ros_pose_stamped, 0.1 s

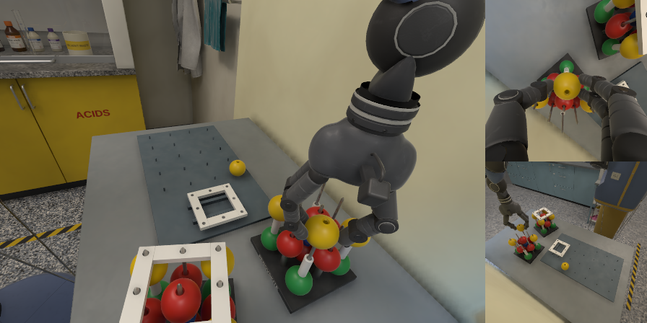R 844 -416 199, 0 0 -100, -77 64 0, 42, tips 0 -33 176, 15 31 178, -15 32 178. Base. Camera 628 -567 471, 34 74 -59, 93 -35 9
pose: {position: {x: 0.8445, y: -0.4158, z: 0.1994}, orientation: {x: -0.426, y: 0.905, z: 0.000, w: 0.002}}
gripper: {position: 0.0419}
thumb: {thumb_x: 0.0000, thumb_y: -0.0326, thumb_z: 0.1761}
index: {index_x: 0.0152, index_y: 0.0310, index_z: 0.1776}
middle: {middle_x: -0.0152, middle_y: 0.0324, middle_z: 0.1782}
base: {forward: 0.0000, left: 0.0000, turn_left: 0.000}

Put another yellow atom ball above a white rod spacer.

pose: {position: {x: 0.8443, y: -0.4151, z: 0.1709}, orientation: {x: -0.426, y: 0.905, z: 0.000, w: 0.003}}
gripper: {position: 0.0271}
thumb: {thumb_x: 0.0000, thumb_y: -0.0243, thumb_z: 0.1740}
index: {index_x: 0.0152, index_y: 0.0260, index_z: 0.1766}
middle: {middle_x: -0.0152, middle_y: 0.0240, middle_z: 0.1767}
